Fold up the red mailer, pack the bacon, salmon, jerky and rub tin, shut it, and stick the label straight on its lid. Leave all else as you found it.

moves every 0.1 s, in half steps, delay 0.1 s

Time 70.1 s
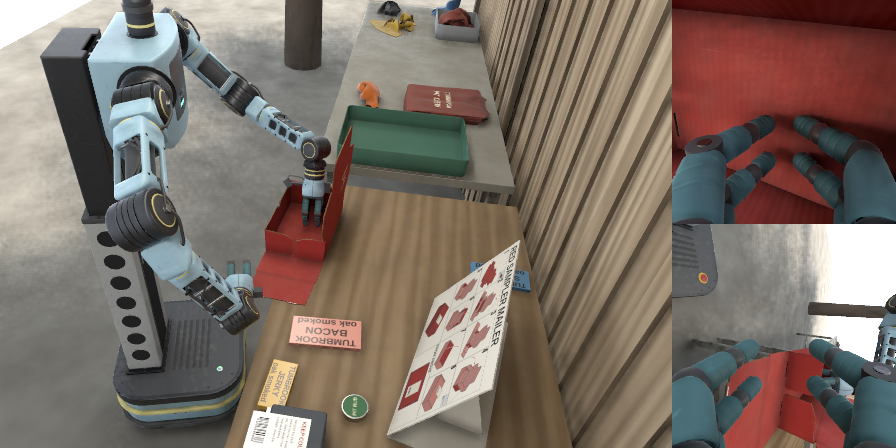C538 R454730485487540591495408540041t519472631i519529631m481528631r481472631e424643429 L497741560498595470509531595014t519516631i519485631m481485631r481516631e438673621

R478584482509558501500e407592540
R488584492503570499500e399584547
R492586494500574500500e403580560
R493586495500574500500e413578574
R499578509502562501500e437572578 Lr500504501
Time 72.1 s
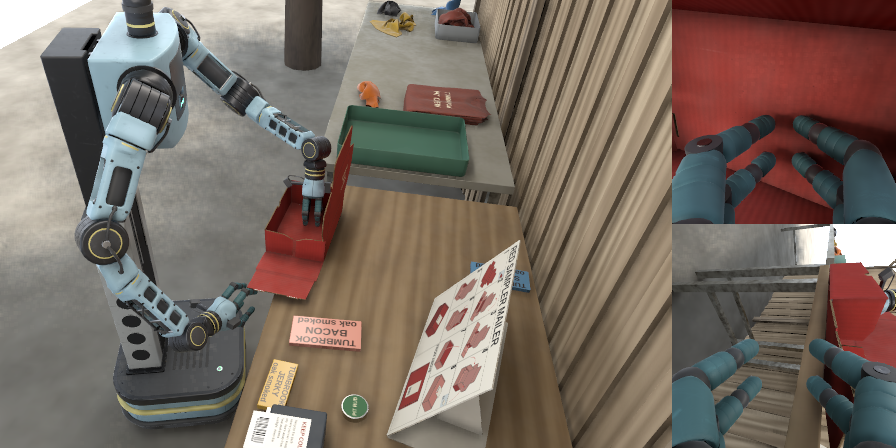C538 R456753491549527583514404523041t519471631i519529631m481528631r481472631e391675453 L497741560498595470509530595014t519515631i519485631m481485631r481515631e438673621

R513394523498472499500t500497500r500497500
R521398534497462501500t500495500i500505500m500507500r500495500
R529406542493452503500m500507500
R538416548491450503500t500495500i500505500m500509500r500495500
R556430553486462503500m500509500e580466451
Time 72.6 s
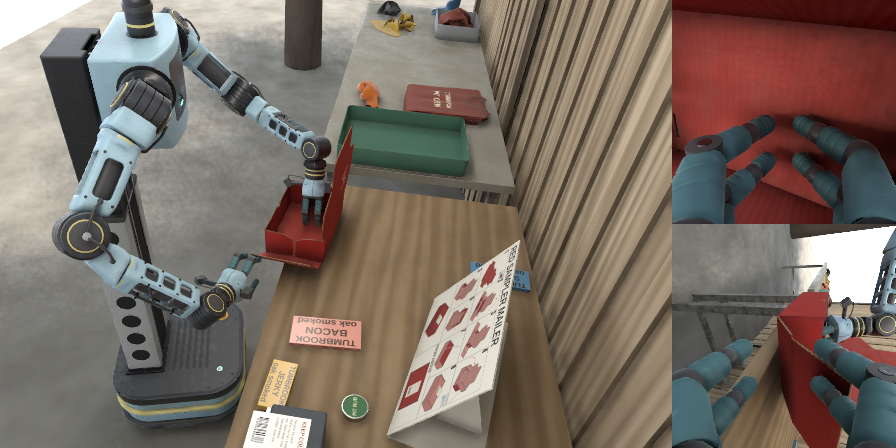C538 R459732496527530592509404528051t519466631i519533631m481533631r481467631e388663443 L497741560498595470509530595014t519515631i519485631m481485631r481516631e439673621

R571444556483480503500t500496500i500505500m500510499r500495500 Lr500503502
R577456560481494504500t500497500m500509499
R574464565478502504500t500495500i500505500m500510499r500494500
R554476576475508505500i500504500r500496500 Lr500503501
R538486587472512505500m500506500r500497500
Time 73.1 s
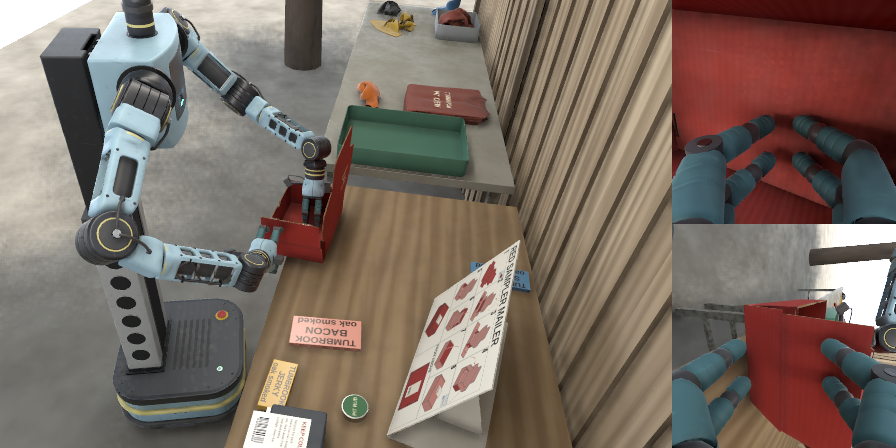C538 R473721509515543589508410542063t519460631i519539631m481544630r481461631e404658435 L497741560498595470509530595014t519515631i519485631m481485631r481515631e438672621

R523504594463510508500i500502500r500498500 Lt500512502r500503501
R519518593452508510500i500499500m500500501r500501500
R516530576442504511500t500504500i500494500m500491501r500506500
R514538558436502512500t500509499i500485499m500482500r500514499
R514540536432504514500t500518497i500473495m500470496r500527495
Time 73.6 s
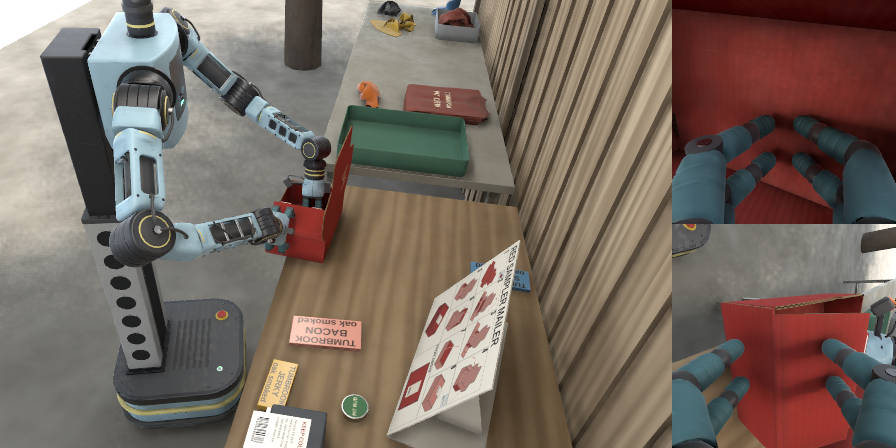C538 R478725527514570570516428568061t519460631i519538631m481544631r481462631e420657435 L497741560498595470509530595014t519515631i519485631m481485631r481515631e438673621

R512538521432504514500t500521496i500469492m500468493r500530492
R509532511440504510500t500497501i500505501m500503501r500496501 Lr500502501
R509530511450502509500t500493502i500513503m500511503r500492502 Lt500510503
R506534509457500509500t500491503i500517504m500516504r500489503 Lt500509503
R502532504462500510500t500500501i500508502m500506502r500497502 Lt500509503
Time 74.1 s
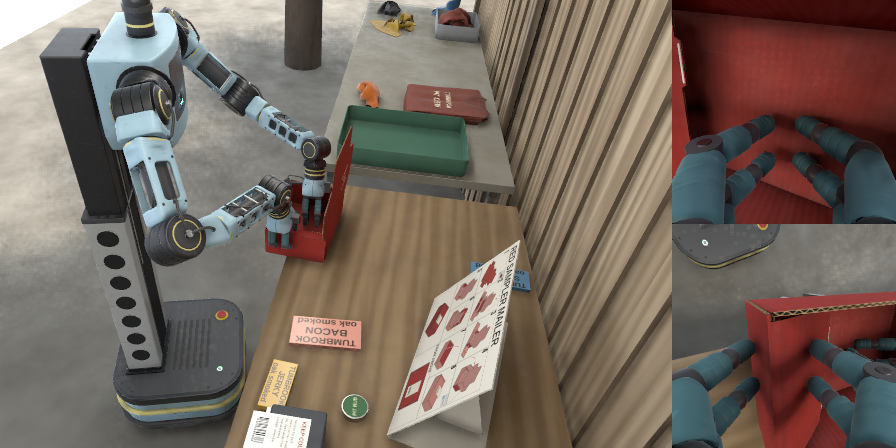C538 R479732529508594534522465591048t519467631i519531631m481531631r481468631e431669448 L497741560498595470509530595015t518516631i519485631m481485631r481515631e438672621

R498526499467500509500t500503500i500502501r500502501
R498520496471500507500t500506499i500503499m500502499r500505499
R498518496472500505500t500505499i500501499m500501499r500506499 Lt500510504
R498518496474500506500t500505499i500491498m500491498r500508498
R498518496474500506500t500504499i500489499m500489499r500507499
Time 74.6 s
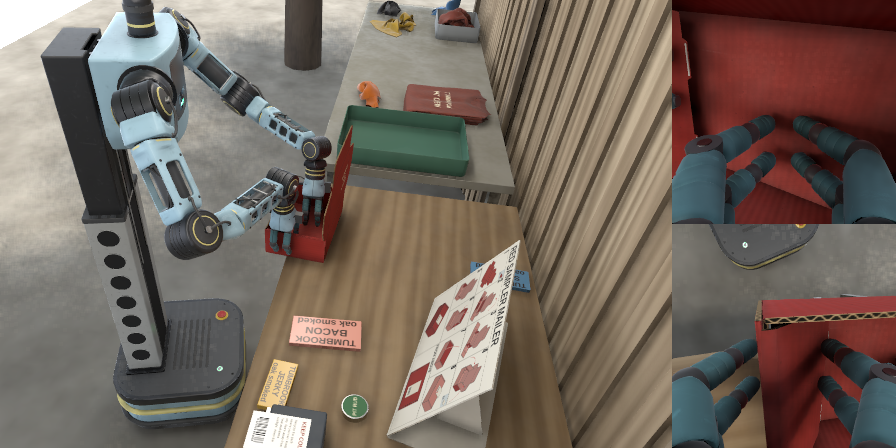C538 R479737529503599512523488597050t519472631i519538631m481538631r481471631e437673457 L497741561498595470509530595014t518515631i519485631m481485631r481514631e439672621

R498516496477500506500t500505499i500488499m500488499r500507499
R499512494483500503500t500505499i500491499m500490499r500506499 Lr500503501
R497508493494500501500t500505500i500492499m500492499r500506499 Lt500511503
R497504491504500498500t500504500i500493499m500493499r500505499
R497500491511500498500t500505500i500493499m500493499r500506499 Lr500504501
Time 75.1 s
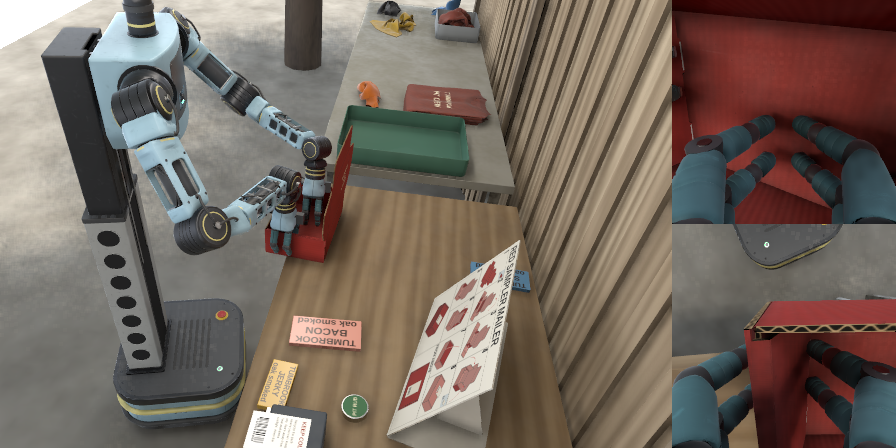C538 R479740528500600500523500597030t519479630i519525630m481526630r481480630e440675463 L497741561497595470509530595013t518515631i519485631m481485631r481515631e439672621

R498498489514500497500t500505499i500492498m500491498r500507498
R496496488517500497500t500506499i500490498m500489498r500508498
R497496486521500495500i500489498m500488498r500508498
R496496485523500494500t500504499i500488497m500487497r500508498
R496496485529500493500t500504499i500485496m500485496 Lt501512503
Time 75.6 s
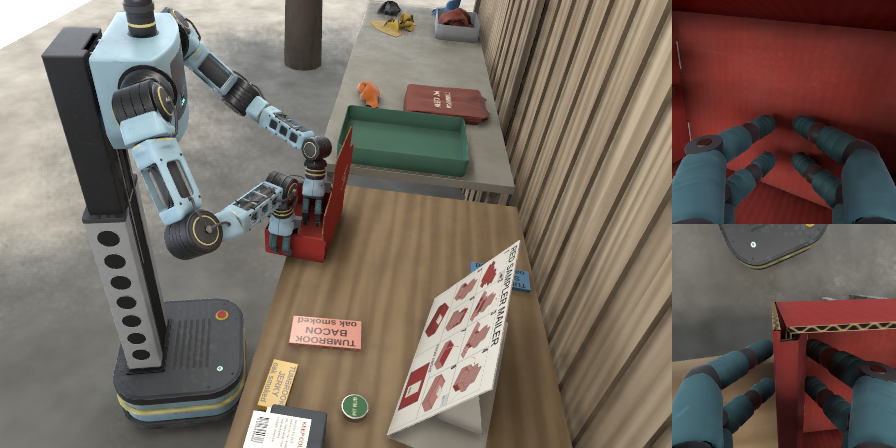C538 R479740526503599512523488597023t519485629i519525631m481525631r481486629e437673457 L497741561497595470509531595013t518514631i519485631m481485631r481515631e438672621

R496496485532500493500t500504498i500484495m500483494r500508497
R497494486535500492500t500505498i500482494m500482494r500509496
R496494488535500492500t500505498i500481494m500481493r500510496 Lt500513503r500505502
R498494492515500496500t500506498i500480493m500480493r500511496
R498496496494500501500i500480493m500479492r500512495 L497514505
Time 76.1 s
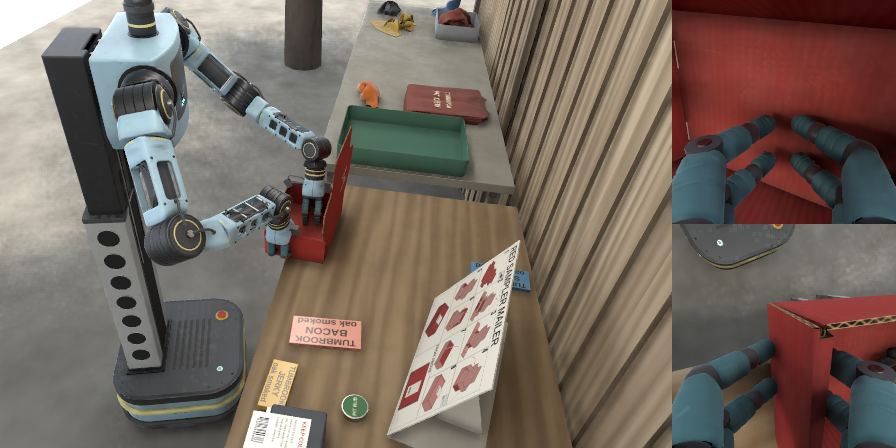C538 R478739525508594533522466591020t519487629i519522630m481523631r481487628e430669448 L497741560498595469509531595012t519514631i519485631m481485631r481514631e438673621

R500496500477500506500t500507497i500481492m500480492r500513494 Lt500514504r500506502
R501498503471500507500i500481492m500481492r500513494
R501500503468500507500t500508497m500481492r500514493 Lt500515504
R501500503468500507500t500508496i500481492m500481492r500516492 Lr500506502
R499500502477500506500t500509496i500481492m500480492r500517491
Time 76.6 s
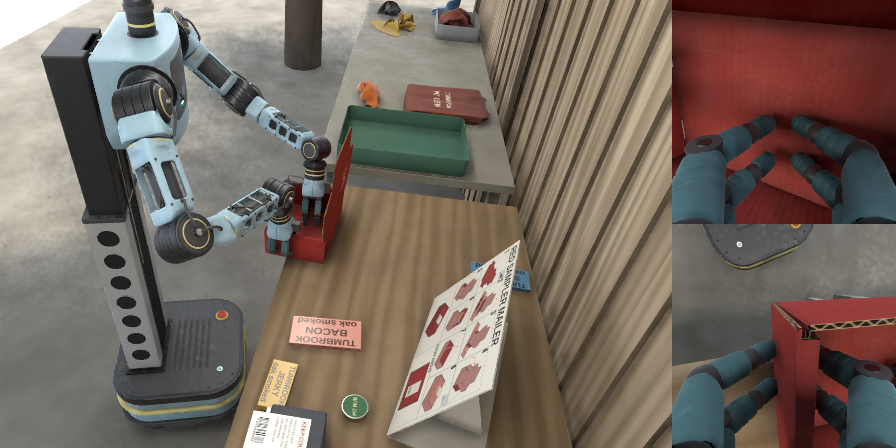C538 R478739525504598518523482596014t519488628i519518629m481518629r481488628e433671452 L497741560498595469509531595013t519514631i519485631m481485631r481514631e438673621

Rt500510495r500518490 Lt499515503r500506502
Rt500511495i500480492m500480492r500520490 Lr500507502
Rt500512494i500480491m500479491r500521488 Lt499516503
Ri500480491r500522487
Rt500512494i500481491m500481491r500522487
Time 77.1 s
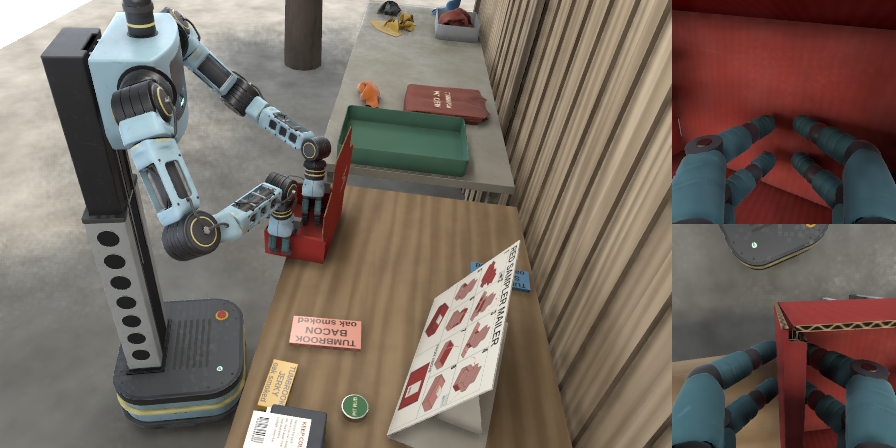C538 R478739524502599510523490597005t519490627i519512627m481512627r481491628e436673456 L497741560498595469509531595014t519515631i519485631m481485631r481515631e438673621

R501498503r500521487
Rt500511495i500483492m500483492r500522487 Lt499514504
Rt500510495i500485492m500484492r500520488 L497492501493500500500
Rt500507497i500489495m500488495r500516491 L497454493482500502500
Rt500505498i500491497m500491496r500513493 L498420482470498501500
Rt500504499i500494498m500493498r500512494 L500400468464498502500t500499499r500497499
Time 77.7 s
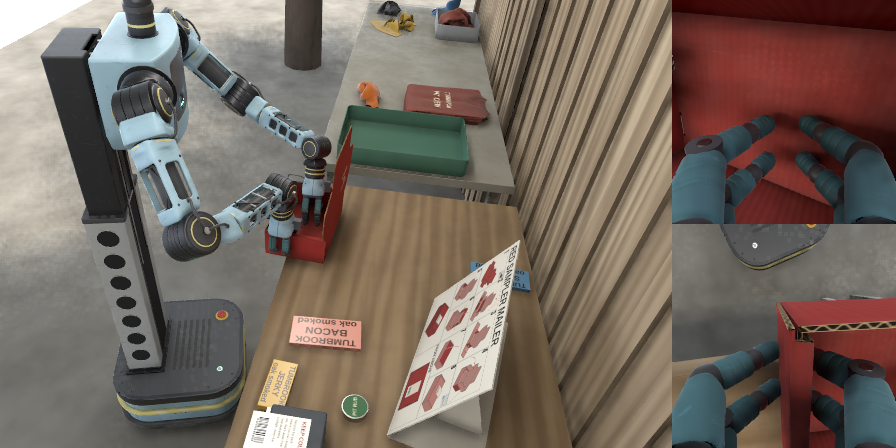C538 R478740525502599510523490597004t519491627i519511627m481512627r481492627e436673456 L497739559497594466508534594023t518524634i519485631m481485631r481519632e438673622

Rt500503499i500495498m500494498r500511494 L501406450460496502500t501489497r500495498
Ri500495498m500495498r500510495 L507422427456494501500t501488497
Rt500502499i500496498r500509495 L512436409450492502500r500497499
Ri500496499m500495498r500508496 L516444402450492502500t500496499
Rm500495498 L510454398447492503500
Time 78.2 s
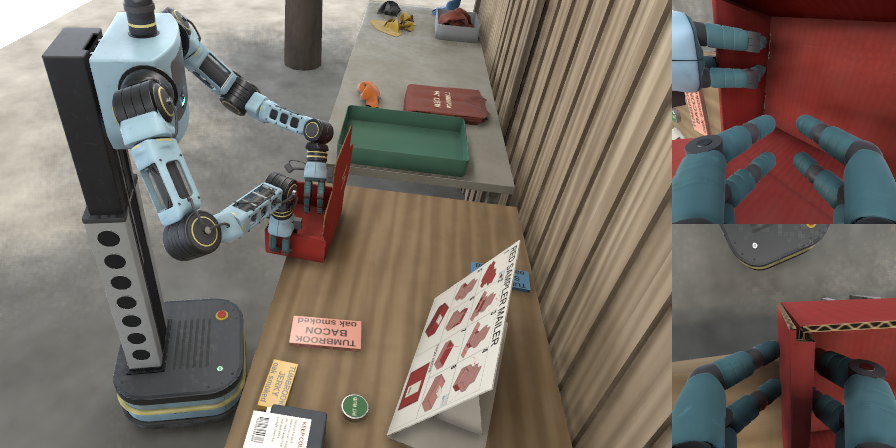C538 R478739525502599510523490597006t519491627i519512628m481513628r481492627e436673456 L499721547498580440505560580016t519517632i519485631m481485631r481516631e437674623

Rt500501499i500497499m500496498 L499470395446494501500
L489492400448496501500
Rt500501500r500507497 L481510407457498499500
Rm500496499 L483522430471498500500
L488526460
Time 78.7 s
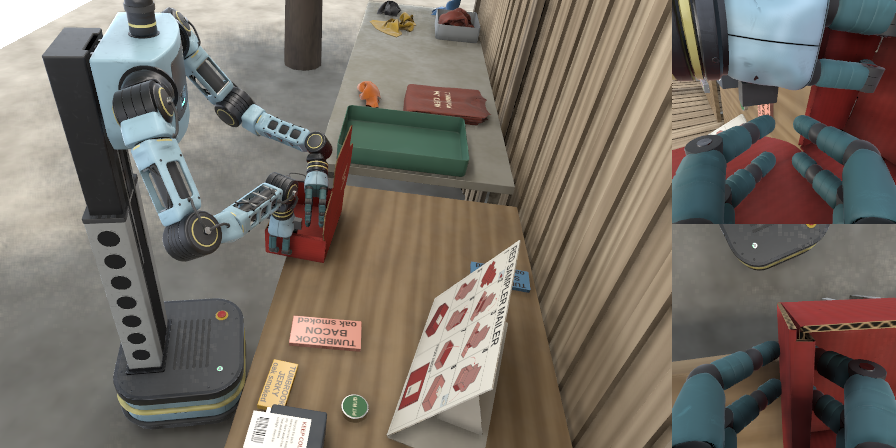C538 R478739525502599510523490597007t519490627i519513628m481513628r481492627e436673456 L499715524499553415501585553014t519515631i519485631m481485631r481515631e434677611

L493528485494498501500
Rt500507499i500492498m500491498r500512495 L496526499
L496526502
Rm500491497 L496528502
Ri500491497 L497526501t500504501
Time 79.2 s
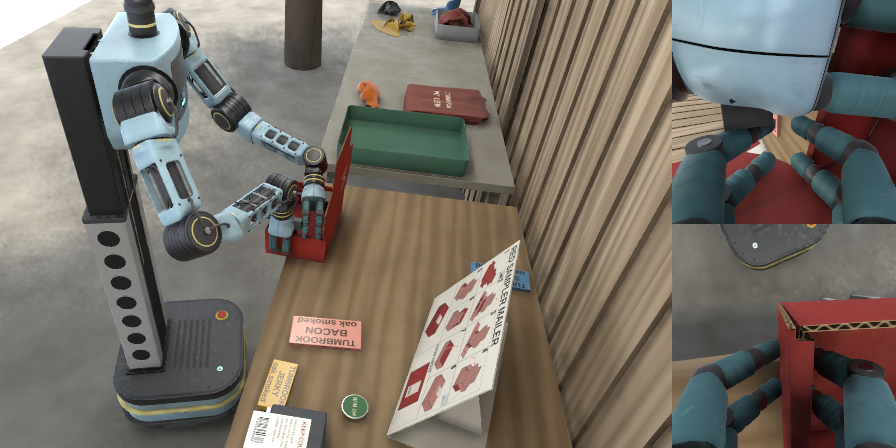C538 R478739525502599510523490597005t519491628i519513628m481513629r481492628e436673456 L498720519499547412500588547011t518512630i519485631m481485631r481513630e433678605

Rr500512494 L497522501t500508503r500506502
Lt500512504r500509503
Lt500515505r500511504
Lt500517506r500513505
Lt500519506r500515505
